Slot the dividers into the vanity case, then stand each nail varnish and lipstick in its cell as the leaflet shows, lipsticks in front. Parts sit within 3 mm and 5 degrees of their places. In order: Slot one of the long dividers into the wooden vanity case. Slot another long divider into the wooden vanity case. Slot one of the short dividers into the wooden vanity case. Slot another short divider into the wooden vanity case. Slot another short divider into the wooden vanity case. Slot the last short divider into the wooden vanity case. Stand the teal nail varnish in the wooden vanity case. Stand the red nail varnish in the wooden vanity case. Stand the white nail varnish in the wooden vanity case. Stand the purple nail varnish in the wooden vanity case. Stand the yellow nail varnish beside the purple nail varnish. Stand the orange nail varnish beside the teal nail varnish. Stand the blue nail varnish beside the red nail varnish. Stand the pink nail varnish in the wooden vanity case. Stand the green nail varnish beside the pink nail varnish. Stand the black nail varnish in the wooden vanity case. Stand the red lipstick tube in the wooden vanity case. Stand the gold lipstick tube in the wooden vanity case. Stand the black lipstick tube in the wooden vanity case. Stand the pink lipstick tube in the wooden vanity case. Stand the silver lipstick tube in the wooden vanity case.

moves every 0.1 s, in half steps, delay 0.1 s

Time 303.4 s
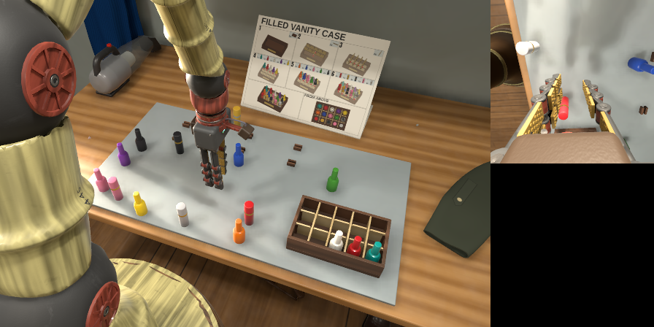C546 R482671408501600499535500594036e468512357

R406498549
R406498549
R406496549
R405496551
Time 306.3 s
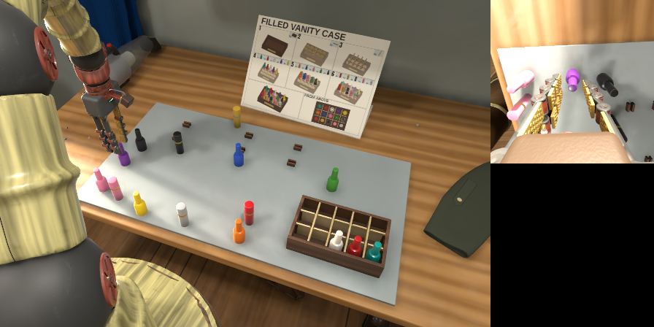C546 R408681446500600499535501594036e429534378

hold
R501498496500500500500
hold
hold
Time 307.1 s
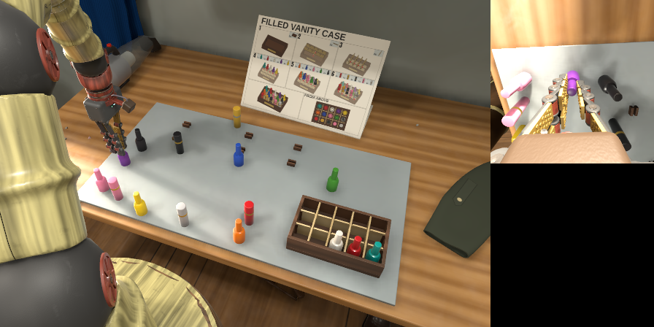C546 R408684447500600500535500594014e428536379

R514418491
R531404482
R552408471
R572428460
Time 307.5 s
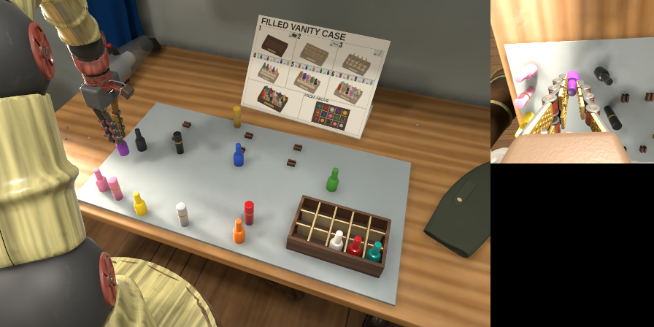C546 R411669445500600501535500594014e432525372

R588456451
R596476448
R599490445
R601494445
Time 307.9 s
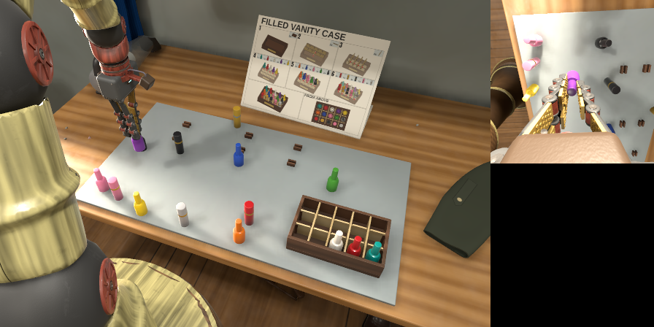C546 R426659437499600500535500594014e442513364

R601496445
R600498443
R600496443
R601496445
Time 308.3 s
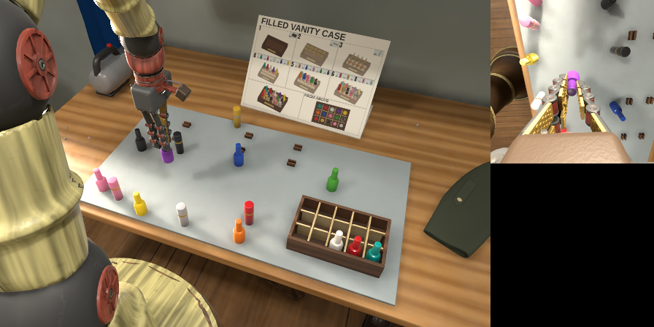C546 R450659424499600500535500594014e452508357

R601498445
R601498445
R602498443
R602496443
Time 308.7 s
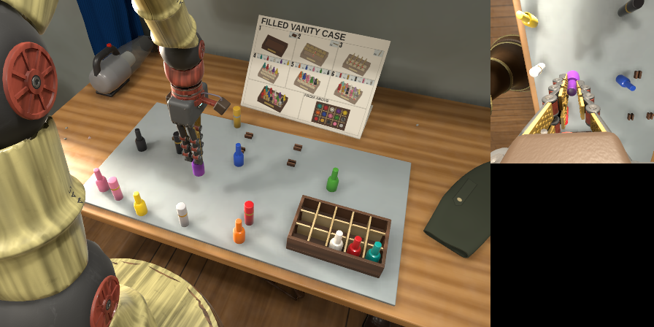C546 R471659413499600500535500594014e463505351

R602496443
R601496445
R601498445
R601498445
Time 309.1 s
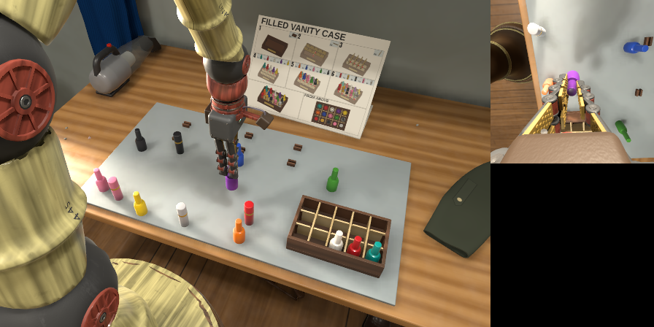C546 R493659401499600500535500594014e474503345

R601496445
R602496443
R602498443
R600498443
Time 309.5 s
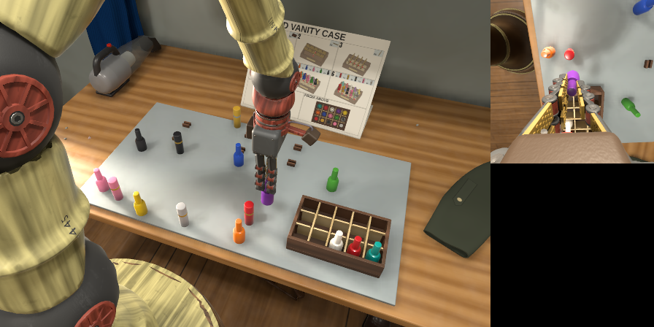C546 R514659390499600500535500594014e484503339

R599496445
R595496449
R576498461
R550498472
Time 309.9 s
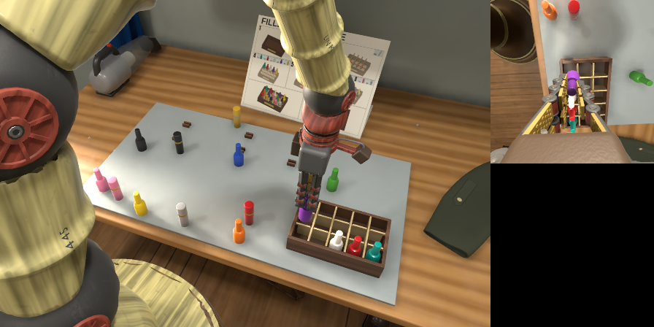C546 R535659379498600501535500594014e494504334

R525496486
R506496496499500497500
hold
hold
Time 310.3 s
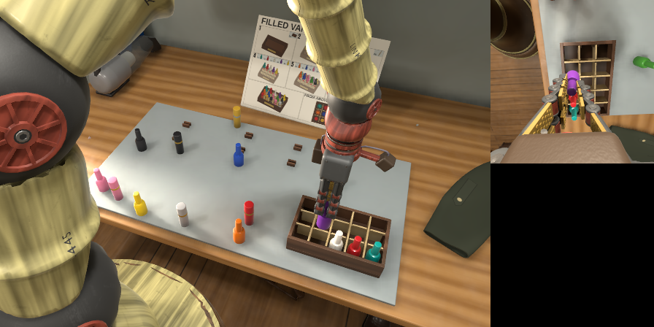C546 R542659375499600500535500594014e498505332

hold
hold
R498498499
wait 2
R496496499
hold
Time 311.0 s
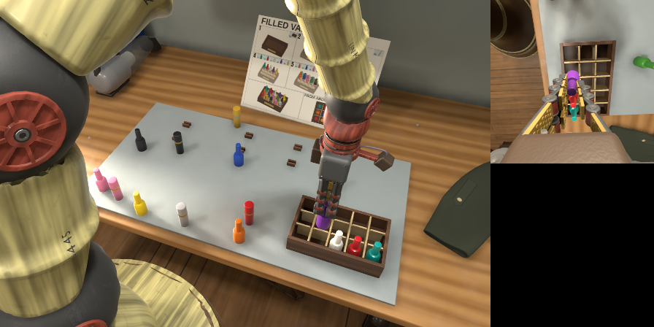C546 R542659375500600500535500594014e498505332

R498496499
R498504499
R497518497
R495536496
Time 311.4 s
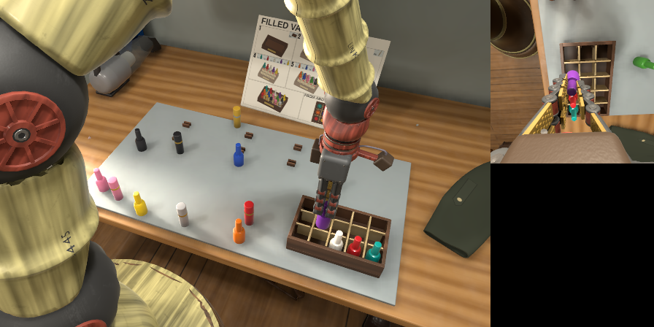C546 R541659375500600500535500594014e498505333

R497552497
R496562499
R498566499
R498556499
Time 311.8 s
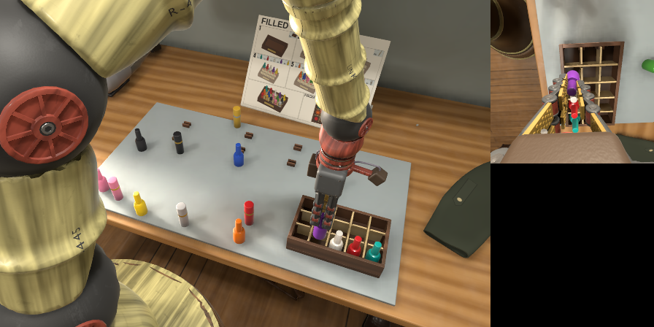C546 R541670375499600499535501594014e503512337

R497538497
R497520497
R499510497
R498502499501500498513
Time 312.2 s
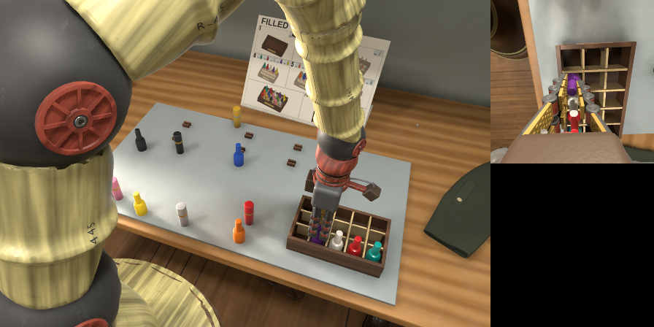C546 R541680375500600500535500594014e506518341

R498500499
R498500499500500500500
hold
hold
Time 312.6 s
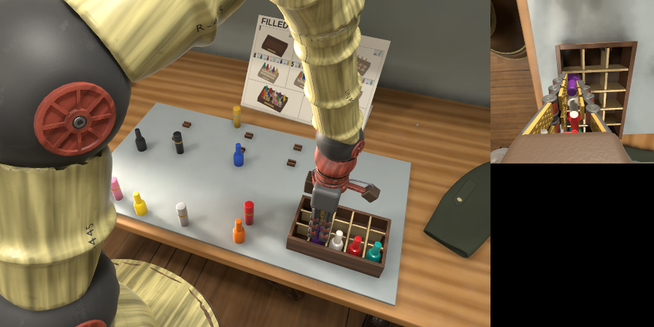C546 R541681375500600500535500594015e507518341

hold
hold
hold
hold
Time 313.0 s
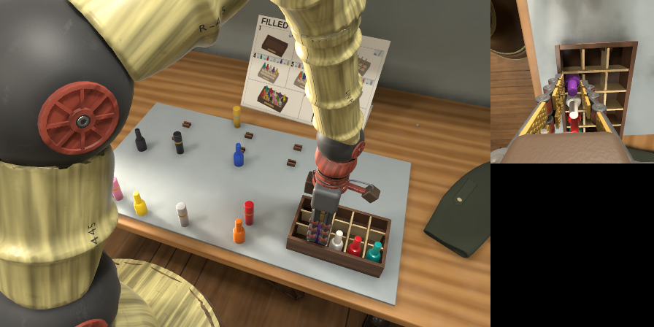C546 R541681375500600500535500594028e507519341

hold
R498476499
R494456500
R469448507
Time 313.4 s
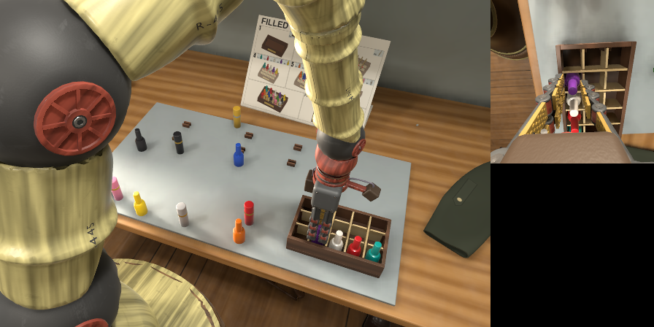C546 R541678375500600500535500594028e506518341

R437456514500500500509
R412474521
R398490524
R394498525
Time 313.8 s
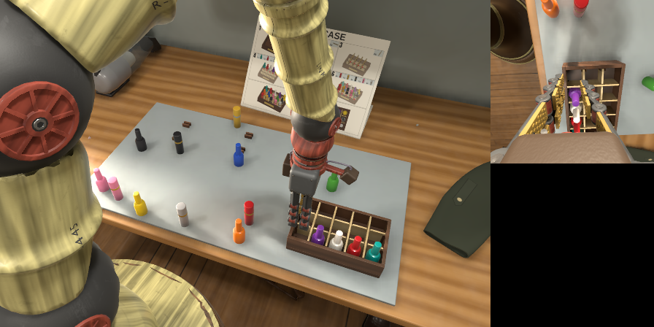C546 R527671378501600500535500593028e496510339

R395498525
R394498525
R394498525
R394498525
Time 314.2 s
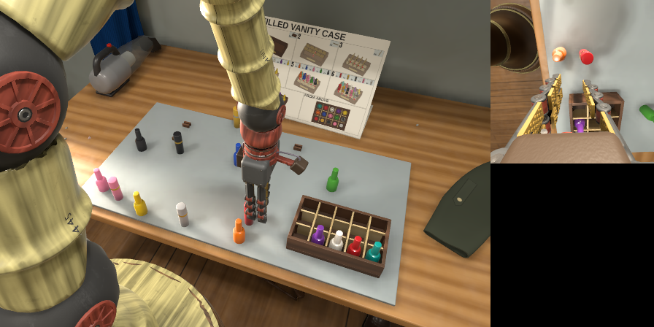C546 R504671384501600499535500594037e484508344

R394498523
R395498525
R395496525
R395496525
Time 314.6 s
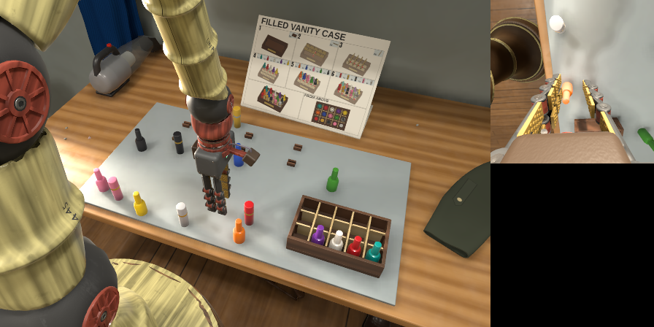C546 R482671390501600499535500593037e471507347

R395498525
R395498525
R395498525
R395496525
